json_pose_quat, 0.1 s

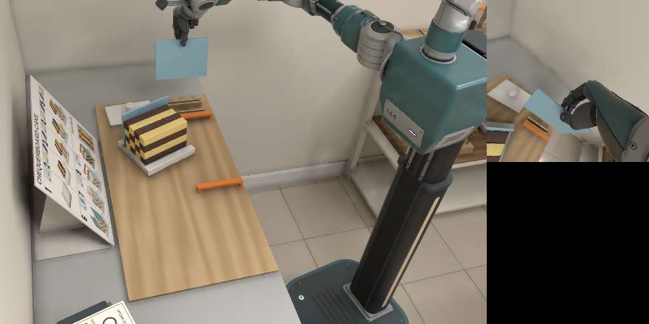R 401 -600 304, -1 0 -100, -10 -99 0, 2, tips 16 37 125, 24 55 125, 7 53 126, -10 42 58, -22 41 52. Base. Camera 975 659 1128, -41 -61 -68, -87 48 10
{"arm": {"position": [0.401, -0.600, 0.304], "rotation": [0.001, 0.999, -0.052, -0.004], "gripper": 0.002, "thumb": [0.016, 0.037, 0.125], "index": [0.024, 0.055, 0.125], "middle": [0.007, 0.053, 0.126], "ring": [-0.010, 0.042, 0.058], "little": [-0.022, 0.041, 0.052]}, "base": [0.000, 0.000, 0.000]}

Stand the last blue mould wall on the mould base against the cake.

{"arm": {"position": [0.430, -0.554, 0.316], "rotation": [0.001, 1.000, -0.012, -0.009], "gripper": 0.000, "thumb": [0.015, 0.045, 0.122], "index": [0.023, 0.051, 0.124], "middle": [0.006, 0.048, 0.123], "ring": [-0.010, 0.043, 0.057], "little": [-0.021, 0.041, 0.052]}}
